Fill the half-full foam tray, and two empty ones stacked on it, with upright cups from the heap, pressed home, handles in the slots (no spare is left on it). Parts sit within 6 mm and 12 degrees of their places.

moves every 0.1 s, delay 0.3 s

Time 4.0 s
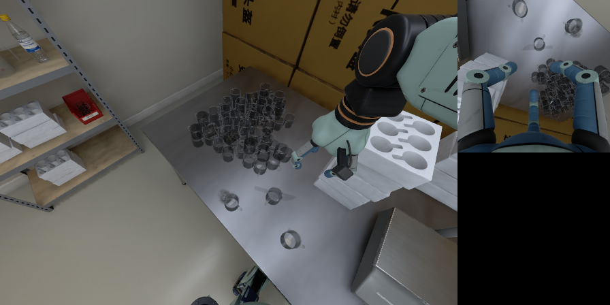C558 R552588297500600501434500575063t500460646i534520647m466520647e546507212 E548558

hold
hold
hold
R497505509
R494510520
R492515530
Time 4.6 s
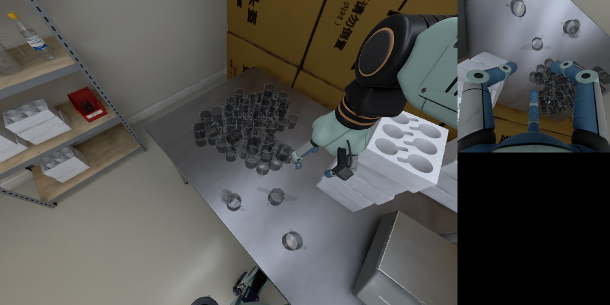C558 R552588297500600501433499575063t500460646i534520647m466520647e546507212 E548558

R491518537
R488521544
R487524549
R486526552
R486526552
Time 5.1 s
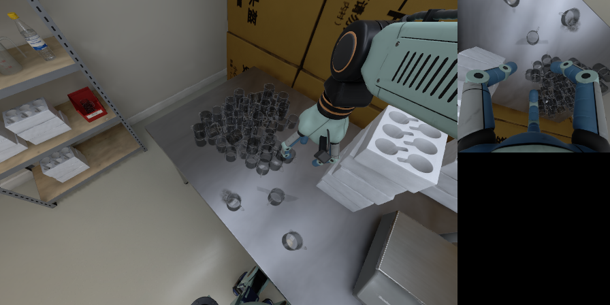C558 R549594309500600500434500575063t500460646i534520647m466520647e546511225 E548558

R487524548
R488521543
R489518538501500500500
R491516531
R493512525
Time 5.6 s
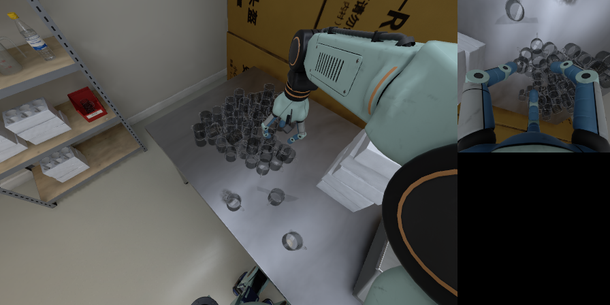C558 R541607336500600499433500575063t500461646i534520647m466520647e543528251 E548558

R495509519
R498505510
R499502503
hold
hold
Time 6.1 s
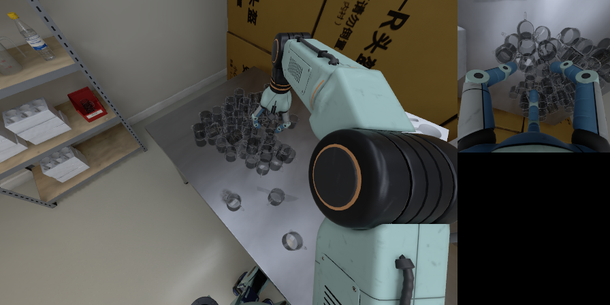C558 R537615352500600500433500575063t500461646i534520647m466520647e539544266 E548558

E498500
E485498
E459494
E426489
E394484
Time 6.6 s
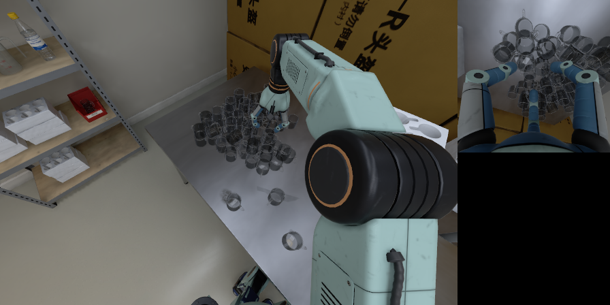C558 R536615353500600500433500575063t500461646i534520647m466520647e539544267 E548558

E370480
E355478
E352478
E361479
E380482
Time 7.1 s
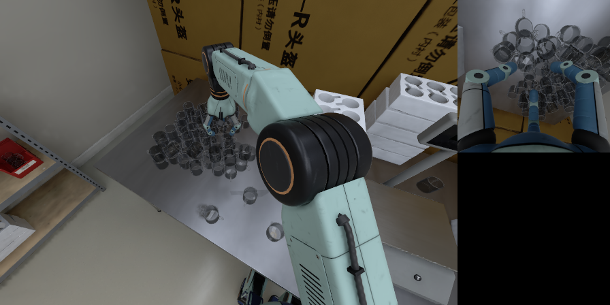C555 R484617356500600500409500542063t500461646i534520647m466520647e521546278 E525554

E408486
E442491
hold
hold
hold
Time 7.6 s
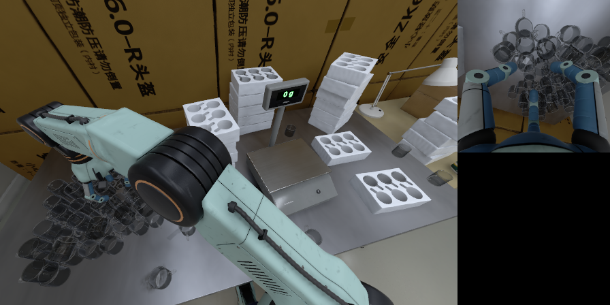C549 R404619313500600500404500472063t500461646i534520647m466520647e483548278 E484548

hold
hold
hold
R505504506500514500500
R509508512500529500500
R511509515500535500500
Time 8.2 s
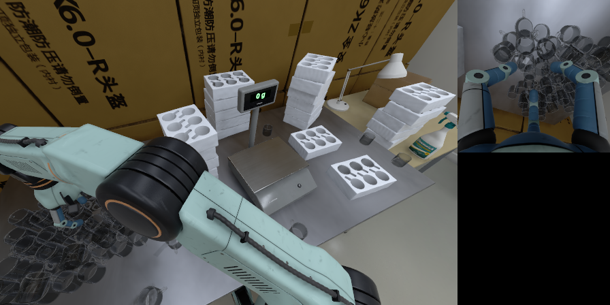C548 R396620302500600500407500462063t500461646i534520647m466520647e478548276 E478547

R511509515500537500500
R512510514500538500500
R512510514500536500500
R512510515500537500500
R512510515500537499500
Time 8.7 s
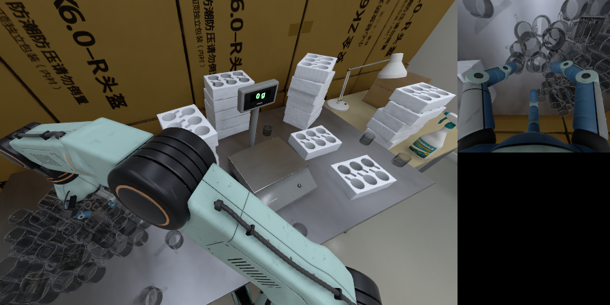C548 R401624309500600500402500518063t500461646i534520647m466520647e481547279 E478547

R512510514500537499500
R511510515501537500500
R511509514501534500500
R509508512500530500500
R506505506500518500500
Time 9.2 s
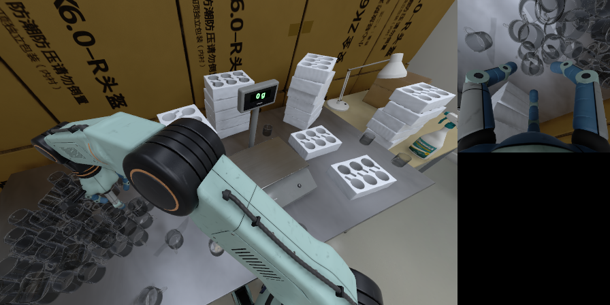C548 R408629317500600500437500578063t500461646i534520647m466520647e484546283 E478547

R502502502
hold
hold
R499509500
R499520500
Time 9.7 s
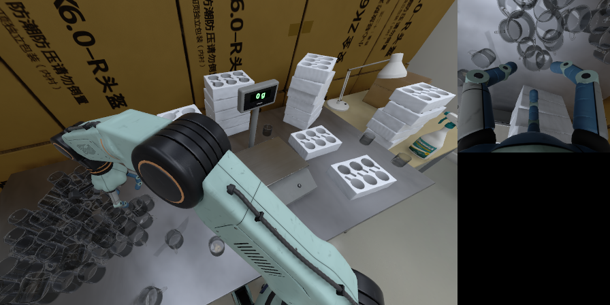C548 R411632321500600500468500595063t500461646i534520647m466520647e485545285 E478547

R500527500
R500528501
R500527501
R500521500
R500517500
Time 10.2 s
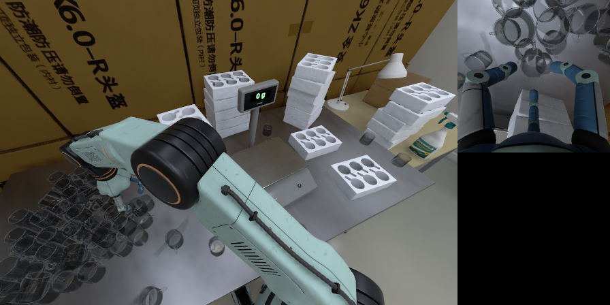C548 R410641321500600500468500595063t500461646i534520647m466520647e484548286 E478547

R500512500
R500506500
hold
hold
Rt500504500i496498500m504497500
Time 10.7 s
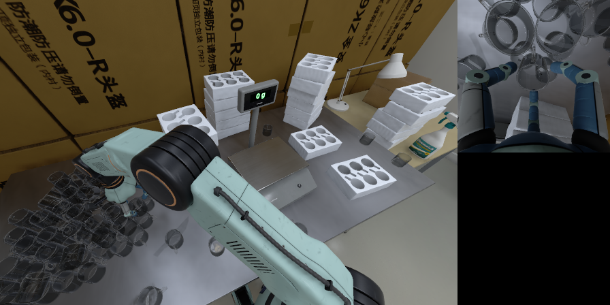C548 R410651321500600500468500595063t500461646i534520647m466520647e481552288 E478547

hold
Rt500504500i496498500m504498500
Rt500501500i496497500m501500500
Rt500499500i496497500
Rt500501500i498499500m502498500
Rt500506499i494497498m508495498
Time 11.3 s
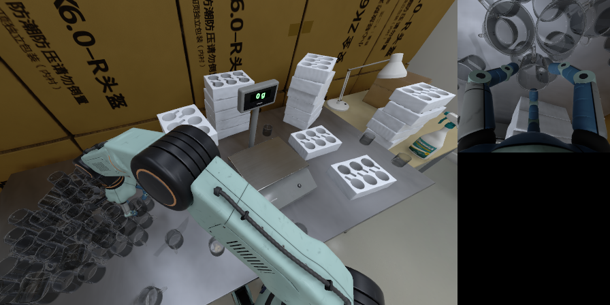C548 R410651321500600500468500595056t500464646i531518647m469518647e481552288 E478547

Rt500510497i490495496m513493496
R500498500t500511497i488493495m514492495
R500489500
R500477500
R500464500i489494497
R504458499500501500500
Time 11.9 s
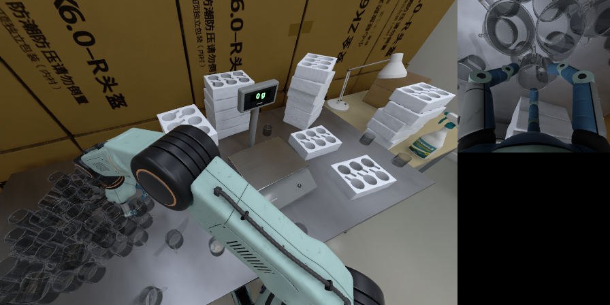C548 R410651321500600500468500595053t500465646i529517646m470518646e481552288 E478547

R519459496500503500500
R536467493500506500500
R551478491500509500500
R559491489500510499500
R563498489499511499500
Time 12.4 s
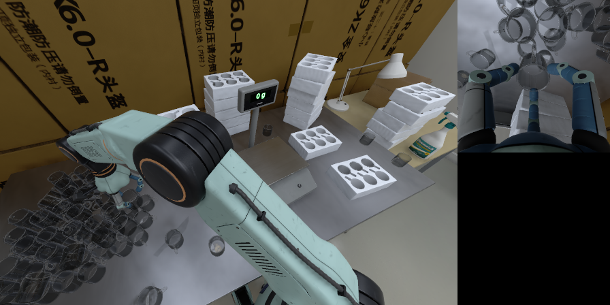C548 R414633320500600500470500595053t500465646i529517646m470517646e488542285 E478547

R563500491499511499500
R565500492500511499500
R565500493500511499500
R564501495499511499500
R564501497499511499500i488494496m512491496
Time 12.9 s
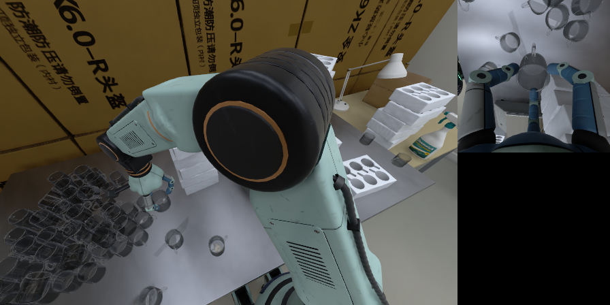C548 R445627315499600500488500599053t500465646i529517646m470517646e511522278 E478547

R565501501500511499500
R565501504500512499500
R564501509500512499500
R561501514500512499500
R562501519500512499500
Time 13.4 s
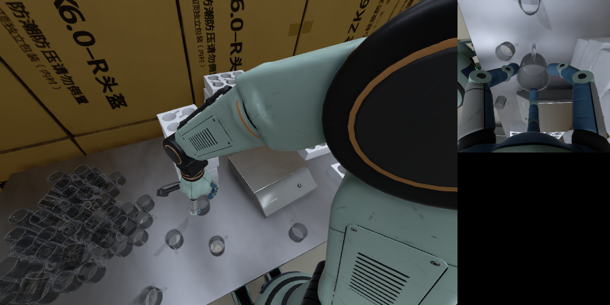C548 R480628313499600500509500600053t500465646i529517646m470517646e533512269 E478547

R561501521500511498500
R561502520500511498500
R562502519500511499500
R564501515500510499500
R563501511500510498500
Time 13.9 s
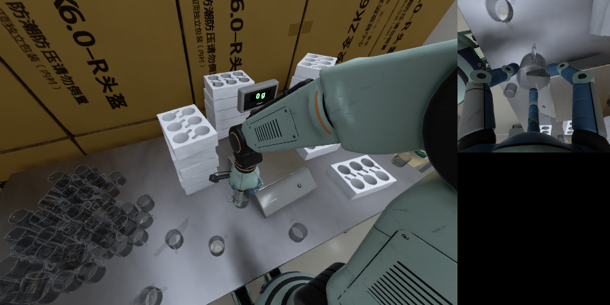C548 R514629321499600500531500595053t500465646i529517646m470517646e543509262 E478547

R566502506500510498500
R565502502500510498500
R566502499500511498500
R565502498500511499500
R564502499500511499500
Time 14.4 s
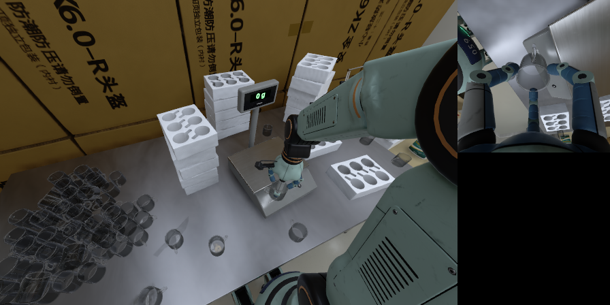C548 R549630327499600500549501587053t500465646i529517646m470517646e544510263 E478547

R564503501500512498500i489493496m512493496
R565503505500512498500
R565504510500512499500
R564504515500512499500
R564504519500511498500
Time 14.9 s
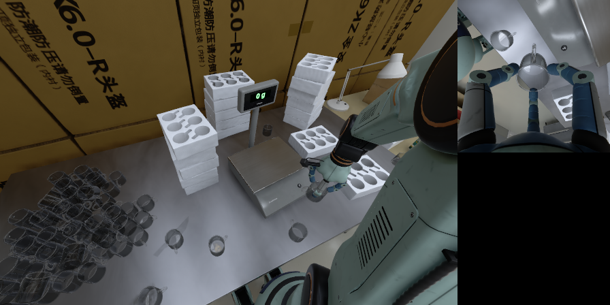C548 R584631327499600500566501575053t500465646i529517646m470517646e550511271 E478547

R562504522500511498500
R563505524500511499500
R562505525500511499500
R562505526500511499500
R560504527500511499500
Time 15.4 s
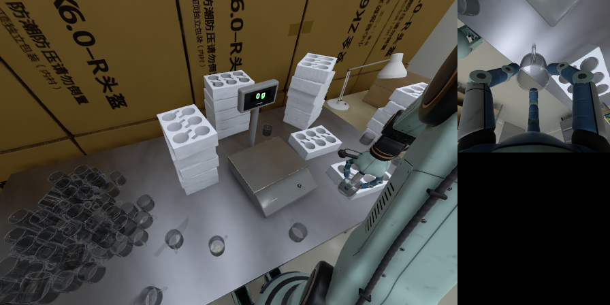C548 R618632335499600500581501559053t500465646i529516646m470517646e568519286 E478547

R558504528501511499500
R555504527501510499500
R548505524500509499500
R541504522500508499500
R534503520501506499500
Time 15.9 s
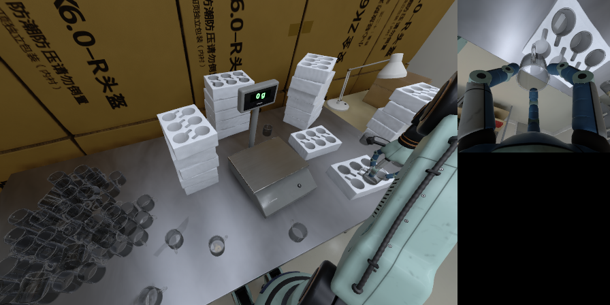C548 R650634349499600499591501541053t500465646i529516646m470517646e591536298 E478547

R527502516501505499500
R520502512501504499500
R512502507
hold
hold
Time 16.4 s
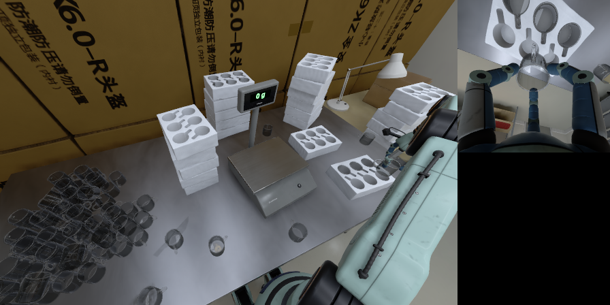C548 R671635360499600499596501528053t500465646i529516646m470517646e606557305 E478547

hold
Ri489494497m512491496 B500498500
B500491500
B499483501
R502501501 B499480501
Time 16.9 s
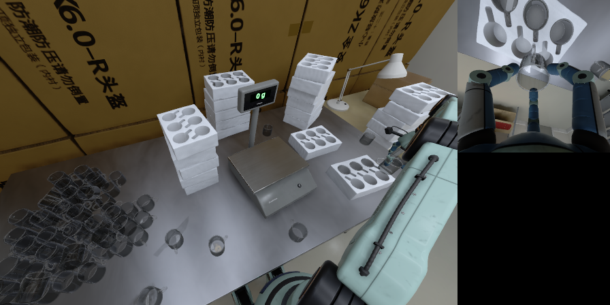C548 R674636361500600500596500527053t500465646i529516646m470517646e609561306 E478547

B500483501
B500491500
hold
hold
hold
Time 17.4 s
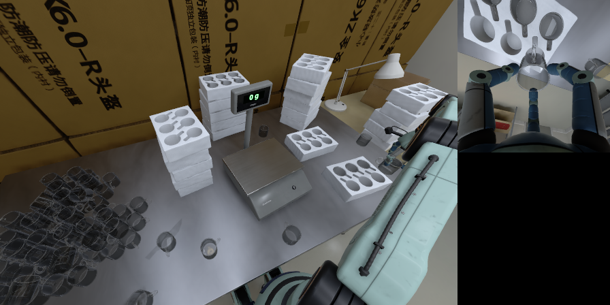C548 R673636361499600500596500527053t500465646i529517646m470517646e608561306 E478547

hold
hold
hold
R500509499500499500500
R501519499500498500500
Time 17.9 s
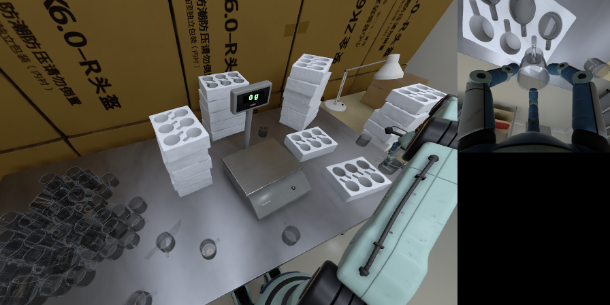C548 R674636361500600500596500527053t500465646i529517646m470517646e609561306 E478547

R502525500500497500500
R501525500
R500524500
R500520500i490493496m512492496
R500515500
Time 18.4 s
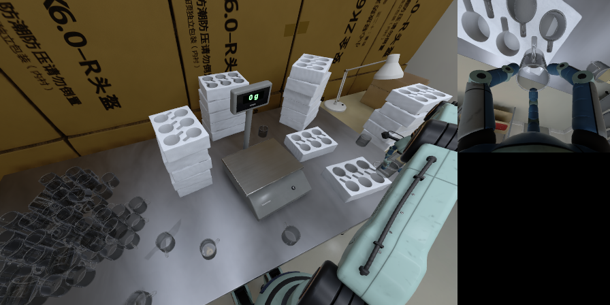C548 R674643361500600500596500529053t500465646i529517646m470517646e610563307 E478547

R500510500
hold
R500501500
hold
hold
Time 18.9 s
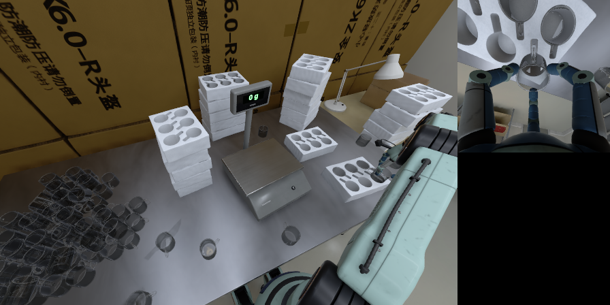C548 R674653361500600500596500530053t500465646i529516646m470517646e611567308 E478547

Rt500508498i492495498m509494497
Rt500503499i497498499m503498499
Rt500499500i501501500m499501500
Rt500497500i503502500m497501500
Rt500497500m498501500
hold
Ri502501500m499501500
R500499500i502501500
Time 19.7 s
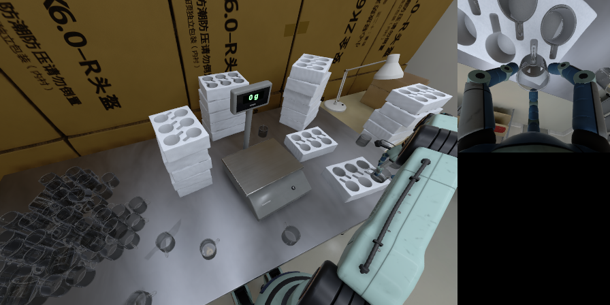C548 R675653361500600500596500530057t500462646i531518646m468518646e611567308 E478547

Rm499501500
R500499500
R500497500i501501500
R500487500
R498477499500499500500
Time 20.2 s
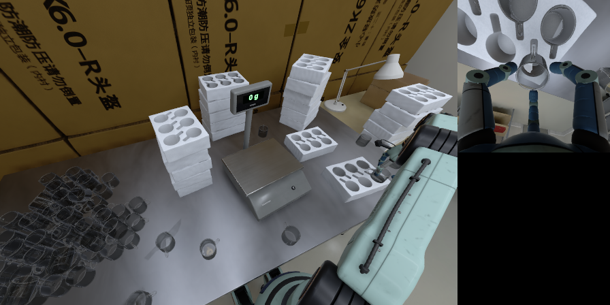C548 R675653361500600500596500530061t500461646i533519646m466519646e611567308 E478547

R488473493
R475474485500499500500
R461483477500498500500
R450492472500497500500
R444496470499496500500
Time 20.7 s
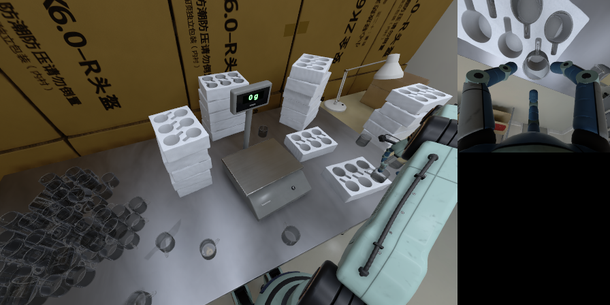C548 R671643359500600500595500531062t500461646i534520646m466519646e608560306 E478547

R442497469499496501500
R441497469499496501500
R440497470499497501500
R439497472499497501500
R440498474499496501500
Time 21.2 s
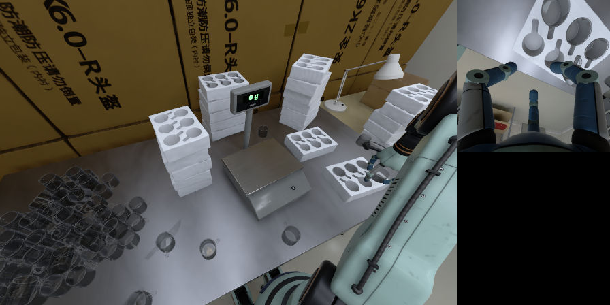C548 R642639343501600501593499537062t500461646i534520646m466519646e588533297 E478547

R439498477499496501500
R438498480499496501500
R437498484500496501500
R436498489500497501500
R436498496499496501500
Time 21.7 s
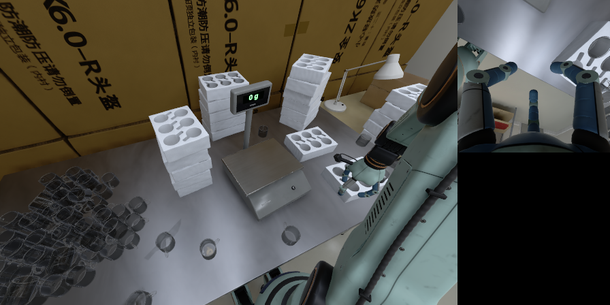C548 R609638329501600500590499543062t500461646i534520646m466519646e566518285 E478547

R436498502499496501500
R434498506500496501500
R433498508500496502500
R433498507500497502500
R433498504500497501500
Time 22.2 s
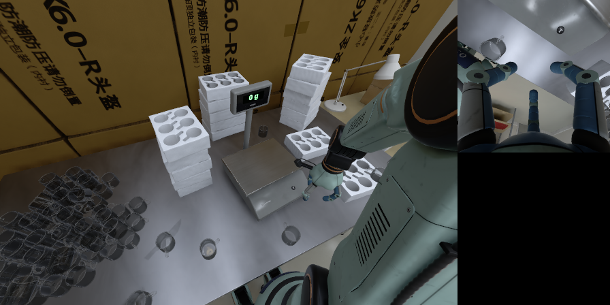C548 R574637325502600500587499549062t500461646i534520646m466519646e549512272 E478547

R432498499500497501500
R433498494500497502500
R436498488500497502500
R437498483499497502500
R437498478499497502500
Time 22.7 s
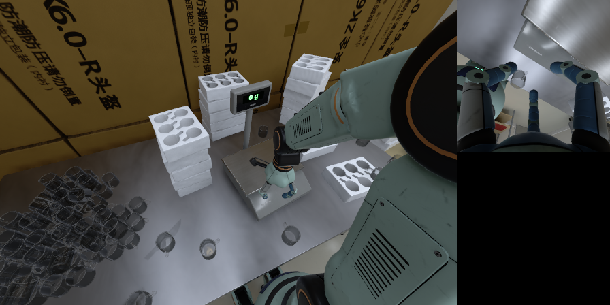C548 R538636326502600501584498555062t500461646i534520646m466519646e543510267 E478547

R437498475500496501500
R438498473500496501500
R439498473499497501500
R437498475499496502500
R435498479499496502500
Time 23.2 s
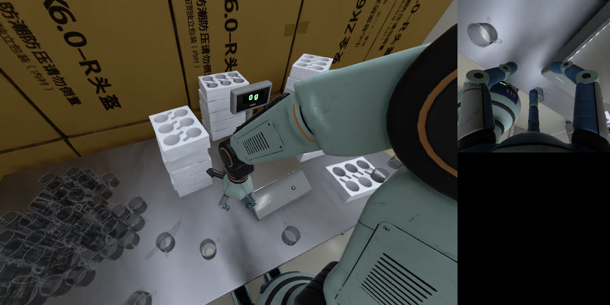C548 R504635315501600501580498560062t500461646i534520646m466519646e540510265 E478547

R434499486499496501500
R433499492499496501500
R432499498500497501500
R432499501500497501500
R432499503499496501500
